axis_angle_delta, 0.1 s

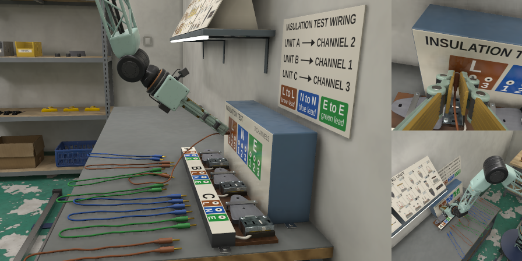R 851 488 145, 80 2 -60, 2 -100 0, 10. Base. Camera 620 -579 404, 14 96 -24, 99 -14 1

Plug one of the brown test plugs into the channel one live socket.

position: -0.3 -0.1 0.0; rotation: -0.20 -0.68 -0.70 0.1; gripper: 2.1
base: 0.0 0.0 0.0
